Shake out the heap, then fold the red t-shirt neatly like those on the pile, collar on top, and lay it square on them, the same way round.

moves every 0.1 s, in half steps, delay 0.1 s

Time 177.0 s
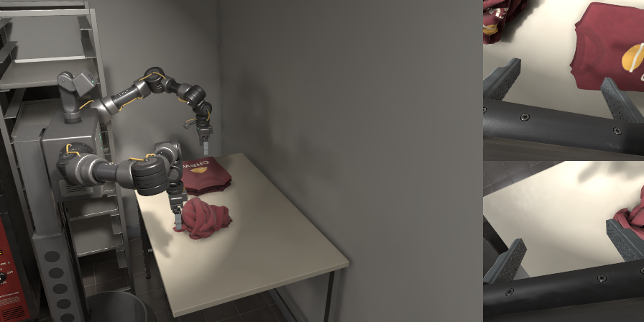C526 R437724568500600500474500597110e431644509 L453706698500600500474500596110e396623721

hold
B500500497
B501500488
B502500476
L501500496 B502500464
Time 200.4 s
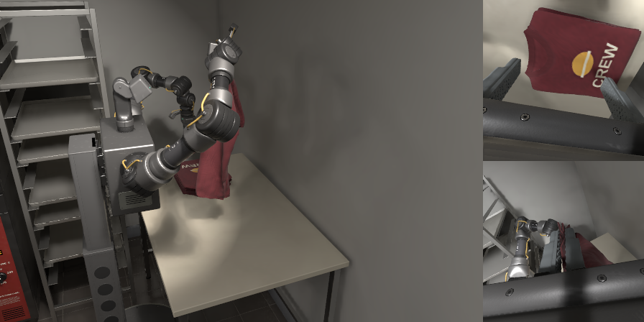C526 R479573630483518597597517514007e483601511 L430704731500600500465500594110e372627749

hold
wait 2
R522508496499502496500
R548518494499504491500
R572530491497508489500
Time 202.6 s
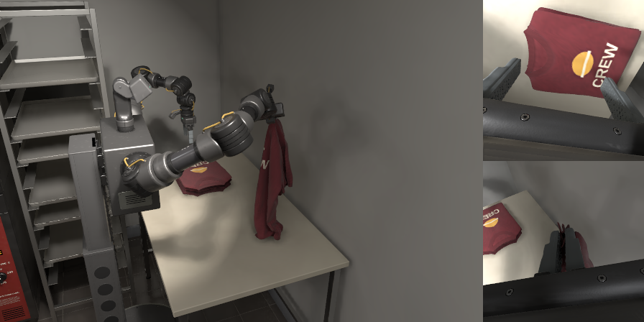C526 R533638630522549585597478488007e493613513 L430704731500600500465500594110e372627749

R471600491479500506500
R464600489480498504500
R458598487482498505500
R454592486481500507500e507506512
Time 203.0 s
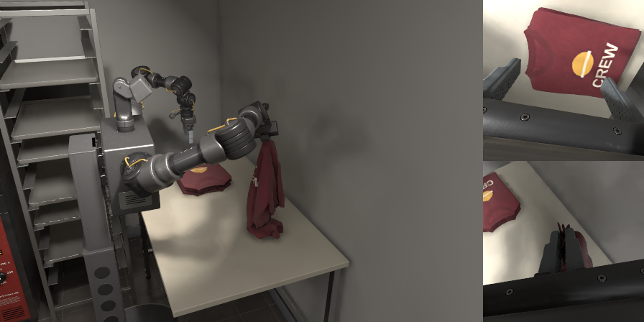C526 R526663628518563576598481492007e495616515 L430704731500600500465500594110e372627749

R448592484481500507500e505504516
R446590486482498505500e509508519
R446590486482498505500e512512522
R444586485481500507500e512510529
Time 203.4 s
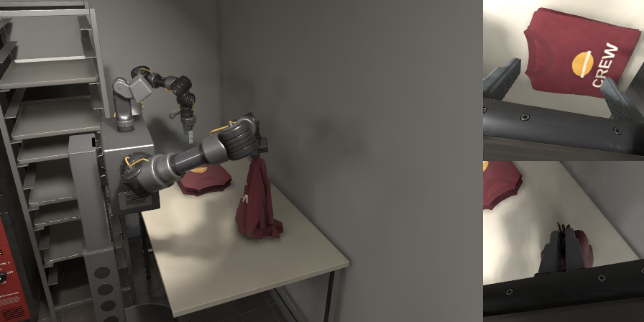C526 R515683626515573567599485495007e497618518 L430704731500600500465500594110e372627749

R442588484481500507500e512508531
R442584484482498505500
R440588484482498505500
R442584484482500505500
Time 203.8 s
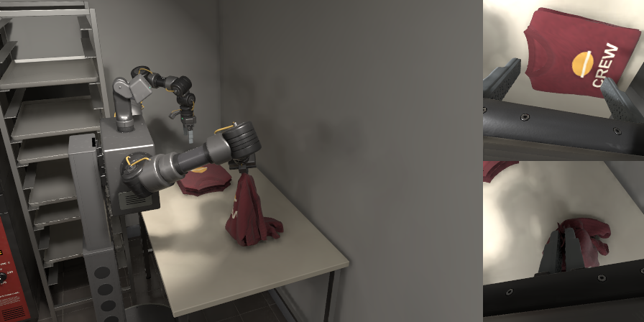C526 R504700623512581557599488497007e500621525 L430704731500600500465500594110e372627749

R443586482481500507500
R441584482481498507500e513524558
R438586483482498505500e511524568
R438582485484500505500
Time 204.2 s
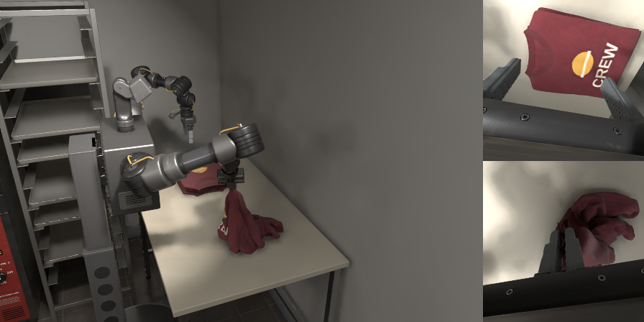C526 R490721619507589545600493499007e504626536 L430704731500600500465500594110e372627749

R436582483484500505500
R436578483484498505500
R432578481482498505500
R430574483484500505500e495546586
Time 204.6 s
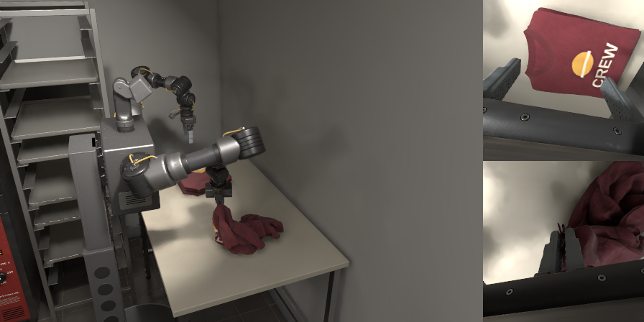C526 R476738616503594533600497500007e506635552 L430704731500600500465500594110e372627749

R429572480484500505500e488548588
R425572477484500505500e481554590
R425568477484500504500e478558585
R424566475484498504500e472564585
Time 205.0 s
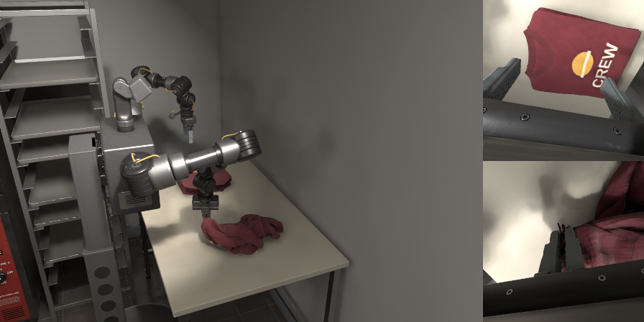C526 R460754611500598522600500500007e504646570 L430704731500600500465500594110e372627749

R422560474487498502500e470578579
R418556473487500500500e468604563
R418552473489500501500e468614551
R439538481491500501500e469592532
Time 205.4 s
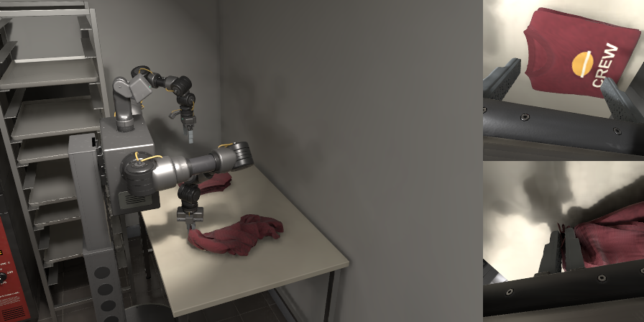C526 R443767606498599512600502500007e498664587 L430704731500600500465500594110e372627749

R462524488e480558519
R483510495e488520511
Re494504505
R498500499
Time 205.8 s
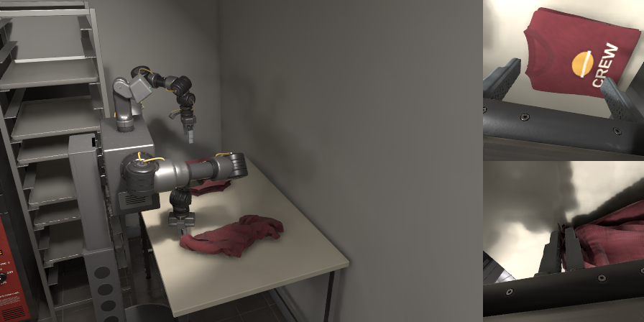C526 R436772604498600509600502500007e493677592 L430704731500600500465500594110e372627749

hold
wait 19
R500500500500500500513
hold
hold
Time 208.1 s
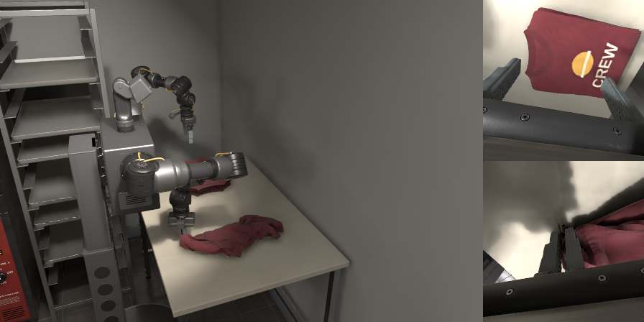C526 R436772604498600509600502500007e493677593 L430704731500600500465500594110e372627749

hold
R501500498499500502520
hold
R500500500500500500500
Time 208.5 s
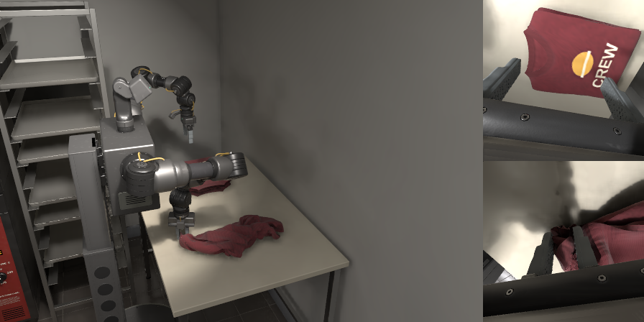C526 R436772604498600508600502500034e493677592 L430704731500600500465500594110e372627749

hold
hold
hold
hold
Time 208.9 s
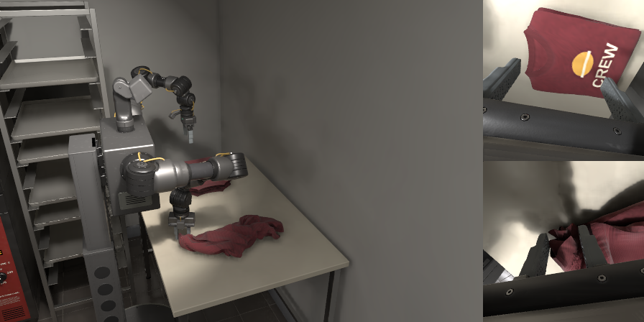C526 R436772604498600508600502500040e493677592 L430704731500600500465500594110e372627749

hold
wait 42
R504490495498502499504
R512474489494506498500
R523460480490512497510
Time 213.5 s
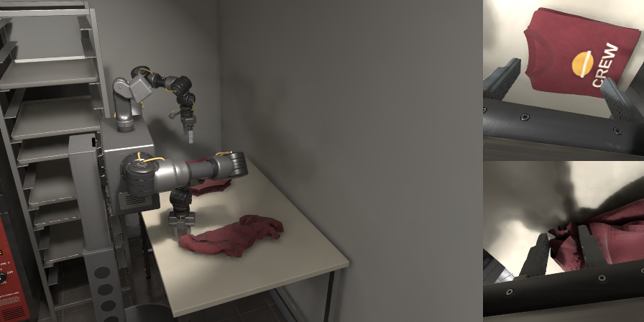C526 R436770603498600507600502499044e493676593 L430704731500600500465500594110e372627749

R536448471488520498500
R545446463490526499500
R549454463494532498500
R551464463498534499500
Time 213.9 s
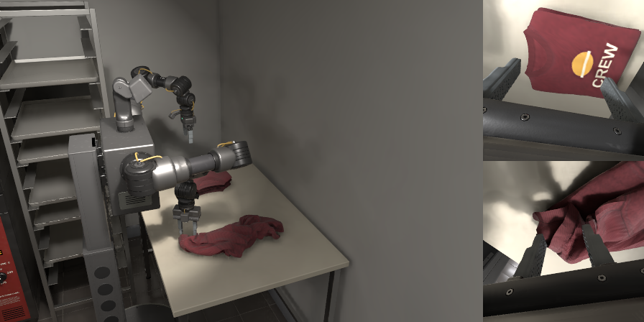C526 R444760597500600501599500483050e496663589 L430704731500600500465500594110e372627749

R551470463500534500500
R549474463500534500500
R549476463498534499500
R549478463498534499500e525464420
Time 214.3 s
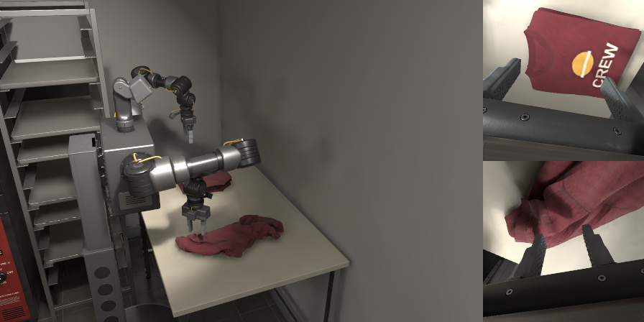C526 R455753589500600500591500458050e504654573 L430704731500600500465500594110e372627749

R550480461500534500500e516462419
R548482460500534500500e511458422
R546484458500534500500e507462421
R544484457500534500500
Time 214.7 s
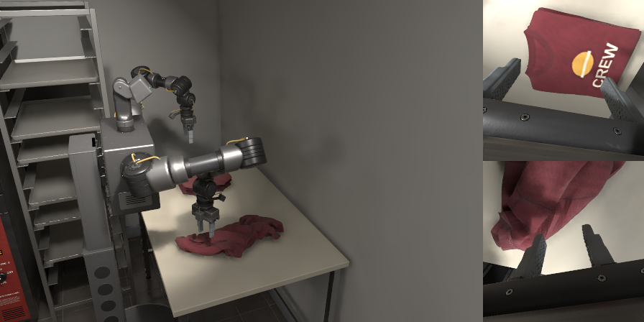C526 R464749581500600500579500439050e508646555 L430704731500600500465500594110e372627749

R543484457500534500500
R543484455500536500500
R543486455500536500500
R543486455500534500500
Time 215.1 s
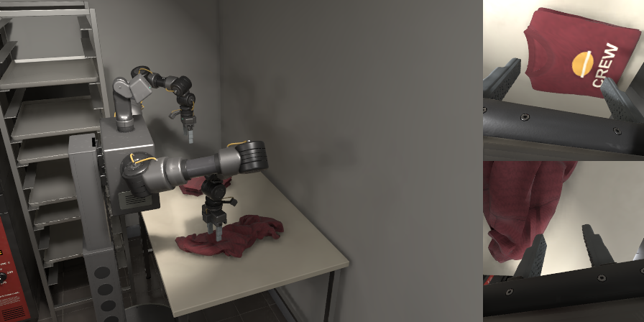C526 R475746571500600500558501418050e508641536 L430704731500600500465500594110e372627749

R542486452498534499500e489504405
R540488450498534499500e484510407
R540490450500534500500e479516406
R540492450500534500500e475518411
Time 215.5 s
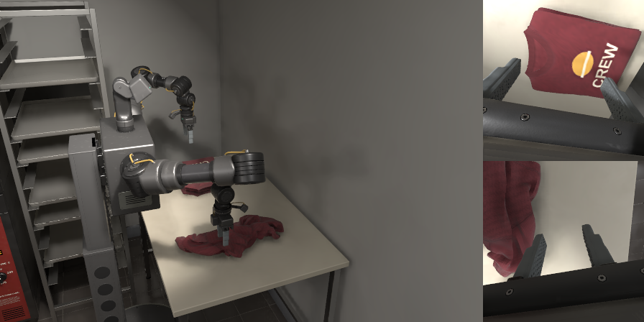C526 R484743560500600500535500406050e505641515 L430704731500600500465500594110e372627749

R539494447500536500500
R534494456499530498500
R522496469498520499500
R511498485500510500500
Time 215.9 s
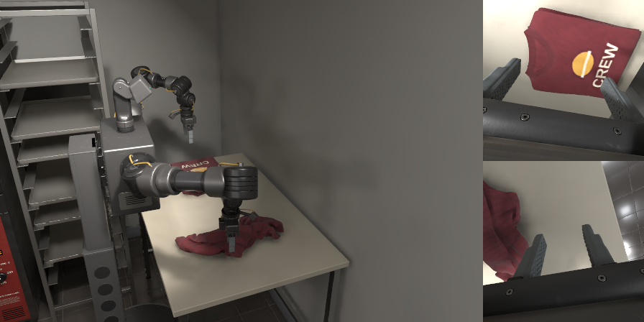C526 R491741550500600500512500401050e499643498 L430704731500600500465500594110e372627749

R506500495500504500500
hold
hold
hold
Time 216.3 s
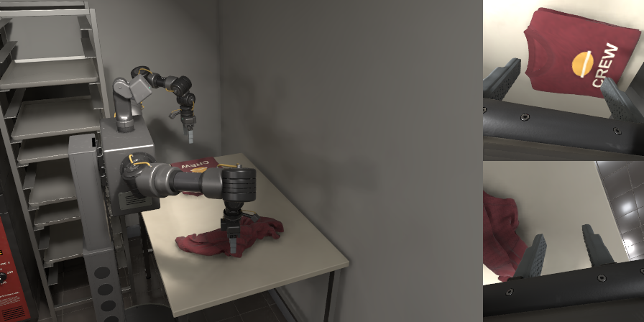C526 R492741549500600500509500400050e498644495 L430704731500600500465500594110e372627749

R488500517
R478500537500498500500
R466502557500496500500
R458506569500494500500
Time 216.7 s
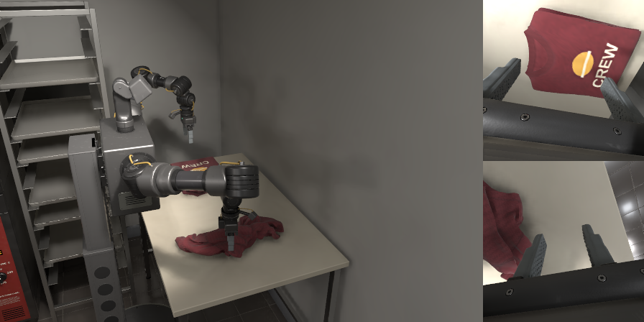C526 R489742554500600500510500401050e500643500 L430704731500600500465500594110e372627749

R455508572500494500500e531498610
R455512572500494500500e526500614
R456514570500494500500e519506615
R453514571500494500500e514512613
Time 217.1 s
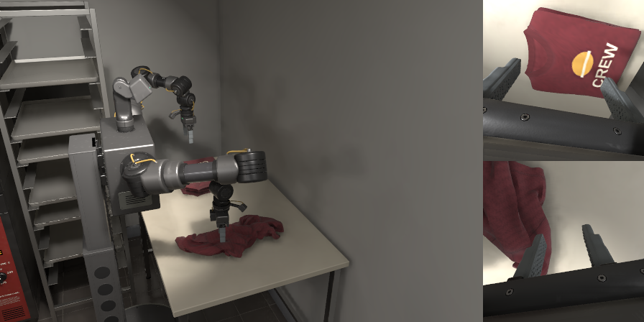C526 R480744570500600500514500401050e507643523 L430704731500600500465500594110e372627749

R453514571500494500500e505514614
R452518569500494500500e497520612
R454520569502492501500e491522604
R452524567502492501500e485524602
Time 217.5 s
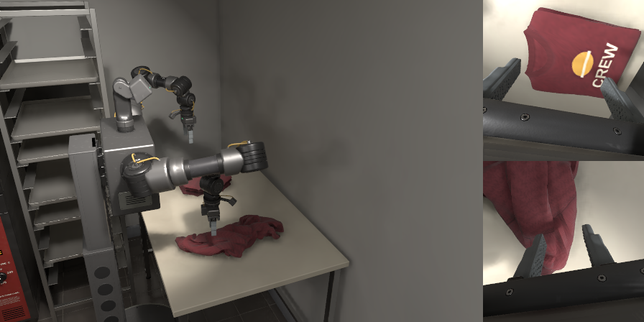C526 R470747585500600499519499402050e509646548 L430704731500600500465500594110e372627749

R453530565500492500500e482528599
R454532561500492500500e479534590
R468526544502494501500e478528564
R479516527502496501500e487518536
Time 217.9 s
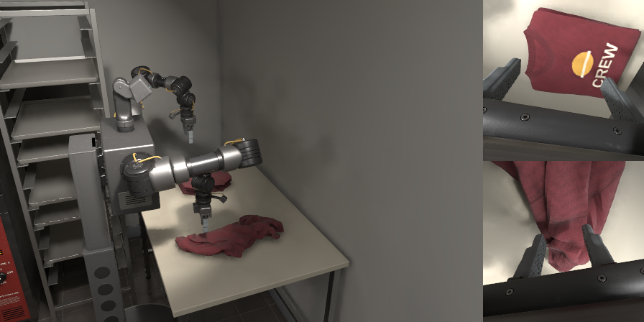C526 R461753597500600499524499403050e505653569 L430704731500600500465500594110e372627749

R490508512
hold
hold
hold
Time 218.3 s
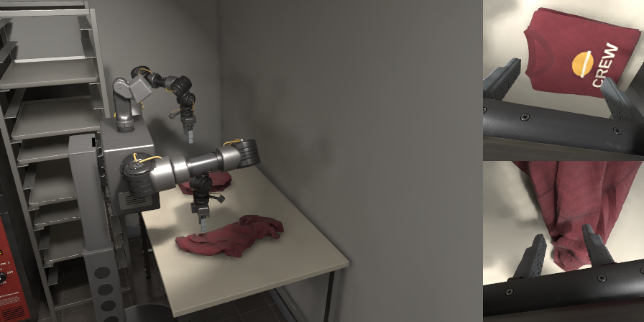C526 R459755601500600500526500403050e504655574 L430704731500600500465500594110e372627749

R500510500
R501520498500500500497
R501530496
R499538496
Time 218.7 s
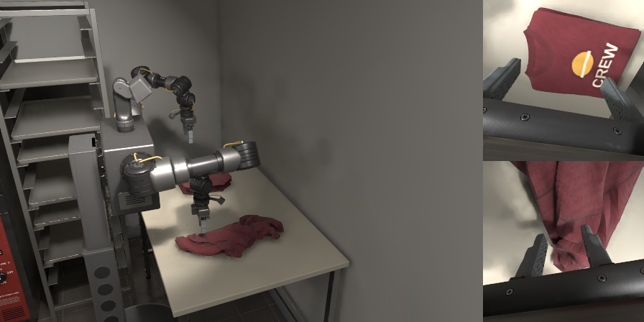C526 R459758601500600500526500403047e504657574 L430704731500600500465500594110e372627749

R499540496
R499540496
R501530496
R501518498
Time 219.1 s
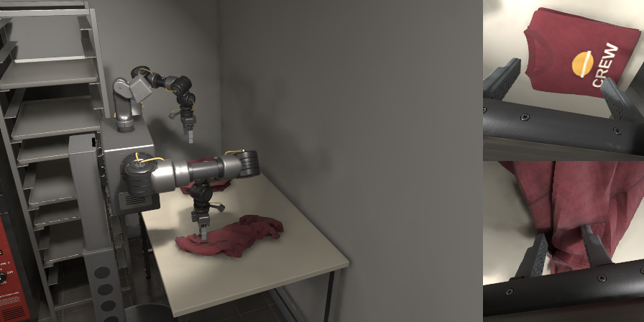C526 R459767600500600500526500403047e504666574 L430704731500600500465500594110e372627749

hold
R500502500500500500497
hold
hold
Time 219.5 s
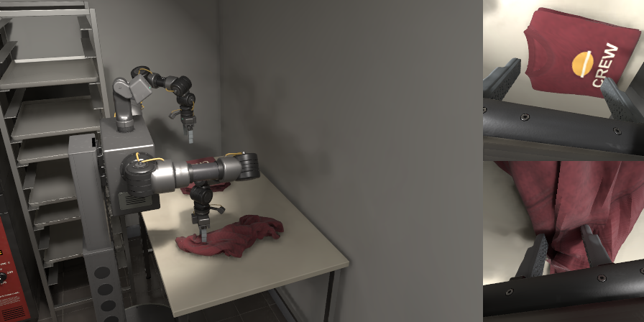C526 R459768600500600500526500403044e504668573 L430704731500600500465500594110e372627749

hold
hold
hold
R500500500500500500493
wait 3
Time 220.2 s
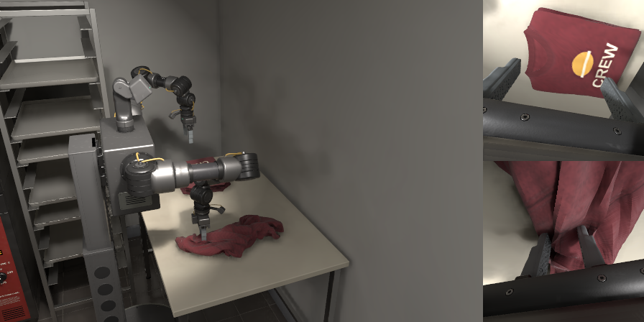C526 R459768600500600500526500403037e504668573 L430704731500600500465500594110e372627749

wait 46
R500500500500500500490
hold
hold
hold
hold
hold
R499500498500500500490
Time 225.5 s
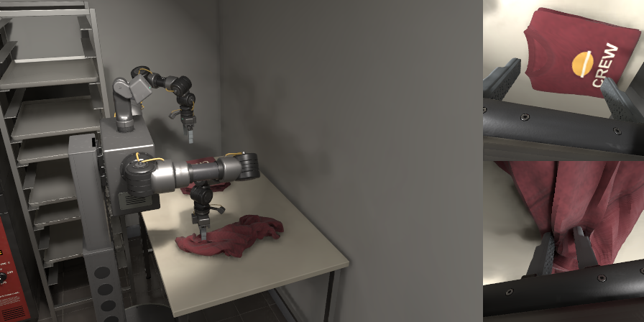C526 R459768600500600500526500403027e504668573 L430704731500600500465500594110e372627749

hold
R500500500
hold
R500500500500500500492
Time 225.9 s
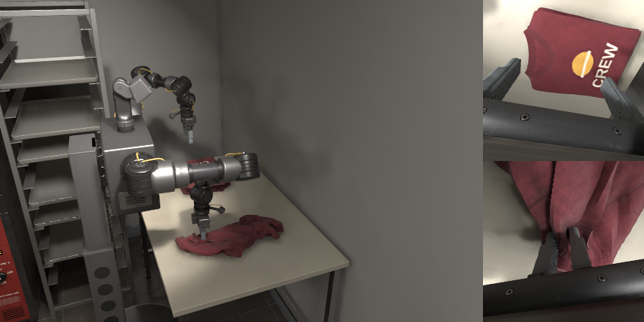C526 R459768600500600500526500403017e504668573 L430704731500600500465500594110e372627749

hold
hold
hold
R500500500500500500495
hold
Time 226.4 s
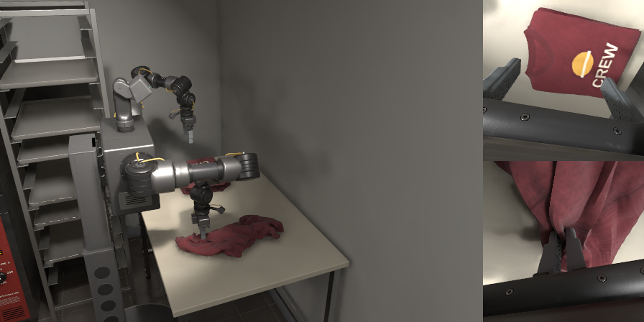C526 R459768600500600500526500403004e504668573 L430704731500600500465500594110e372627749

hold
hold
hold
R500500500500500500490
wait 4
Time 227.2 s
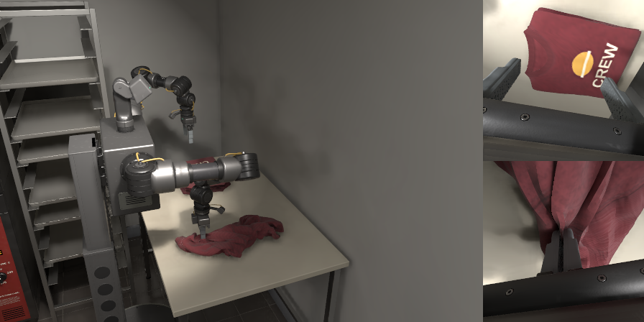C526 R459768600500600500526500403003e504668573 L430704731500600500465500594110e372627749

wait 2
R501486496500502500500
R502470494500506500500
R505458491500512500500
R507452485500516500500
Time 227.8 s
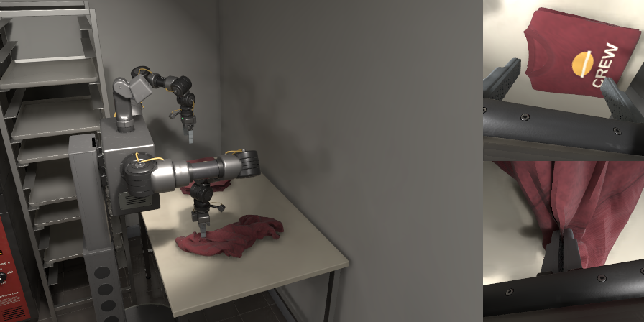C526 R459764599500600500523500403003e504665573 L430704731500600500465500594110e372627749

R510454480500522500500e506450479
R511460476500526500500e505452478
R511470470500528500500e507466471
R512478468500528500500
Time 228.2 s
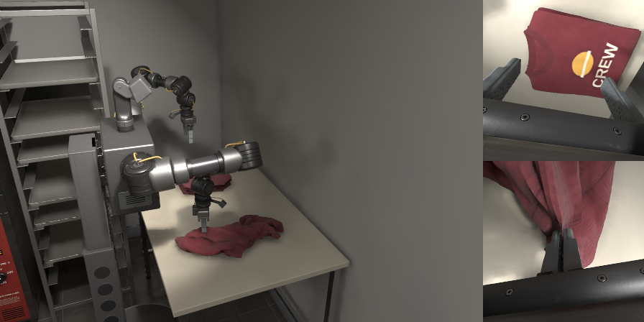C526 R461755595500600500506500400003e506655569 L430704731500600500465500594110e372627749

R510488474500522500500
R508496481500514500500
hold
R501500498498502499500
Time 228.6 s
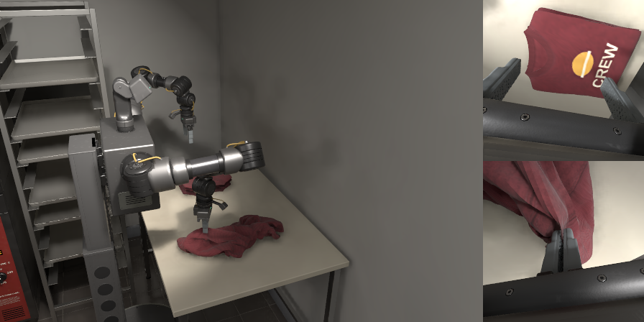C526 R463753590500600500492500400003e507652562 L430704731500600500465500594110e372627749

hold
hold
hold
hold
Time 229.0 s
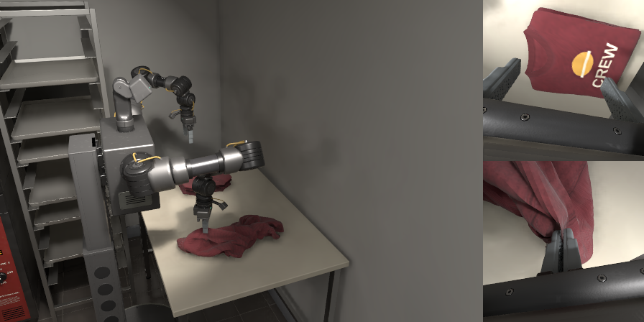C526 R463753590500600499492500400003e507652563 L430704731500600500465500594110e372627749

hold
hold
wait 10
R507500492502508501500
R516500482502518501500
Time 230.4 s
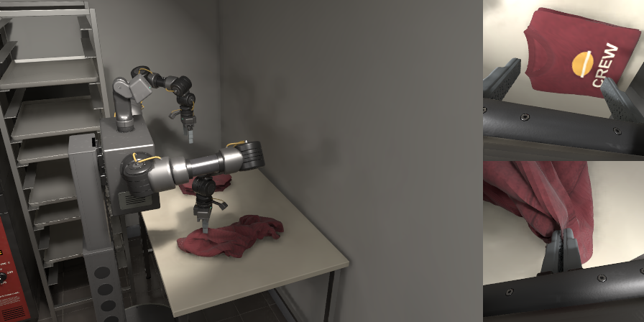C526 R463753590500600500492500400003e507652563 L430704731500600500465500594110e372627749

R523500472500526500500
R528500465500532500500
R527502460500534500500
R526502458500534500500
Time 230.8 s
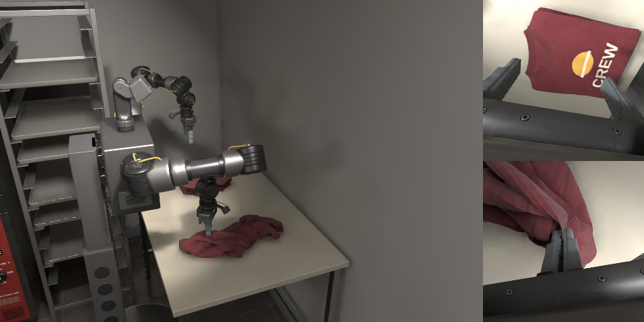C526 R467753584500600500475500403003e509652553 L430704731500600500465500594110e372627749

R526502458498534499500
R524502455498534499500
R521504452500534500500
R520504450500534500500e498498430
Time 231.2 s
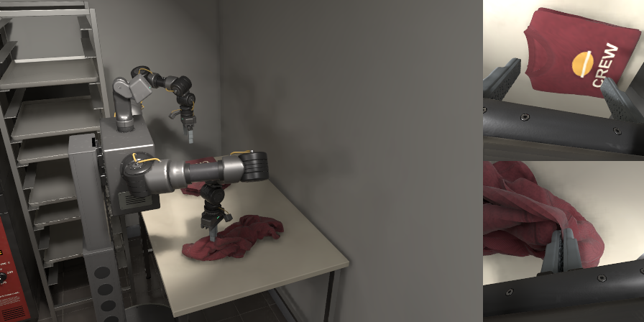C526 R473753575500600500451500413003e510652539 L430704731500600500465500594110e372627749

R516504446500534500500e494500431
R516504446501534498500e492500431
R515506444500534500500e488508423
R515508444498534499500e485528412
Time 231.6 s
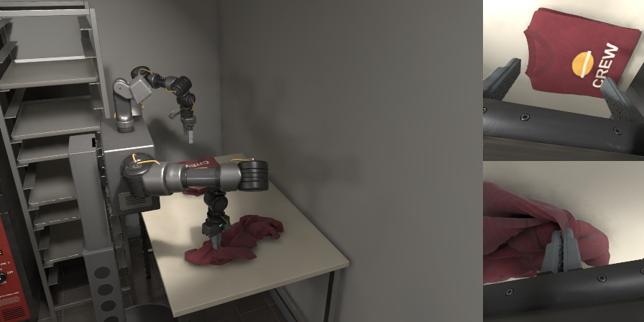C526 R476754565500600500433500426003e509653524 L430704731500600500465500594110e372628749

R516512442498534499500e479532410
R514512440500534500500e474516415
R513512437500534500500e467516410
R512512439500532500500e461528409
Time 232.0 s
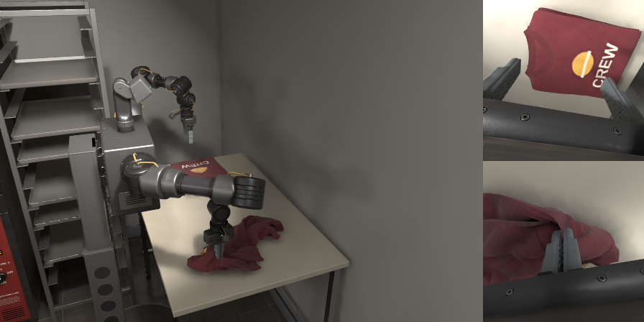C526 R479756553500600500416500445003e504657504 L430704731500600500465500594110e372627749

R508512452500524500500
R506506468499516498500
R502502486
R501500498500502500500
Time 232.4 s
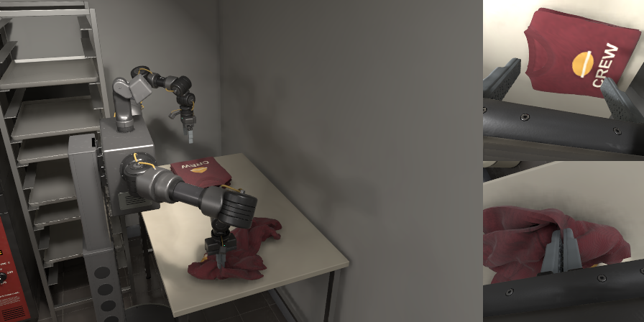C526 R481759541500600500406500465003e497661490 L430704731500600500465500594110e372627749

hold
hold
hold
hold
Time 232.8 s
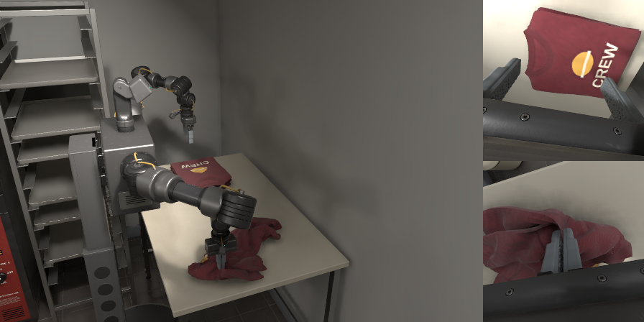C526 R481759541500600500406500465003e497661489 L430704731500600500465500594110e372627749

hold
hold
hold
hold
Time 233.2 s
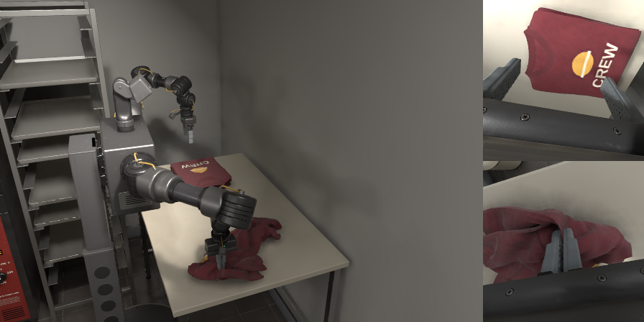C526 R481759540500600500406500465003e497661489 L430704731500600500465500594110e372627749

hold
R504490507500492500500
R509478517500484500500
R512466529500474500500
R514458536500468500500
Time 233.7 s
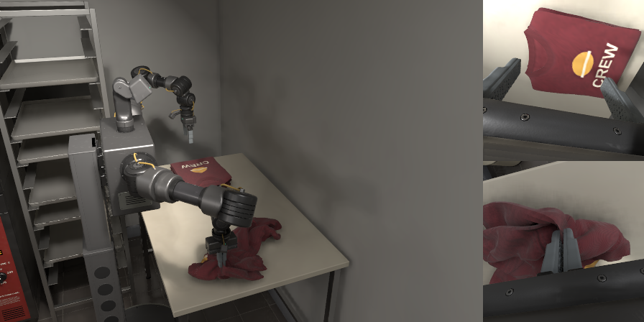C526 R482757542500600500408500460003e498660491 L430704731500600500465500594110e372627749

R513458540500466500500
R509460538500466500500
R507462538500464500500
R505468539500464500500
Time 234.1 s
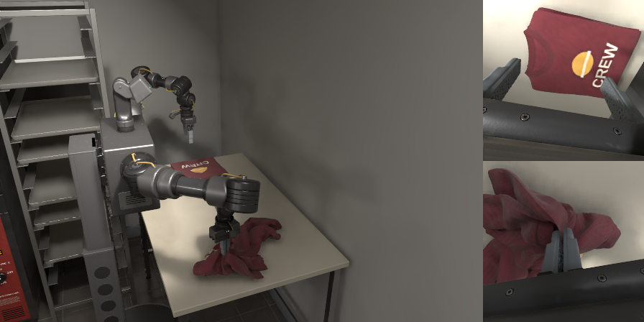C526 R485748550500600500421500438003e501653498 L430704731500600500465500594110e372627749

R500474540500464500500e514472544
R496478541500464500500e513474546
R492482541500464500500e513480552
R490486541500466500500
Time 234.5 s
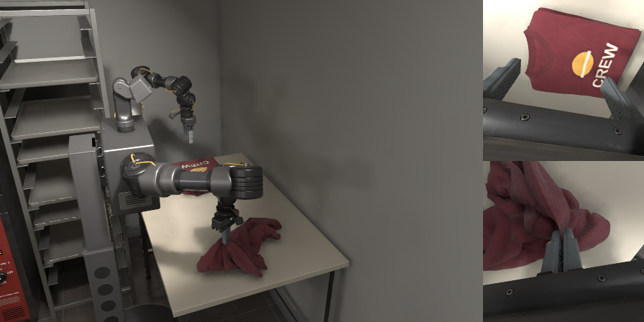C526 R485742559500600500441500419003e504647508 L430704731500600500465500594110e372627749

R487488542500464500500
R485490541500464500500
R485490543502464501500
R486490546502464501500
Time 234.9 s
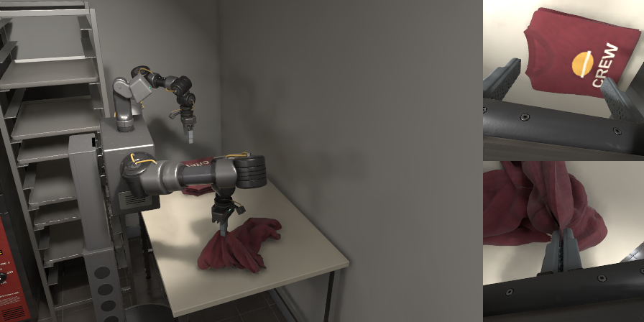C526 R483739568500600500464500407003e507644519 L430704731500600500465500594110e372627749

R486490546500464500500
R484492545500466500500
R483494547500466500500
R483496547500464500500e501490557
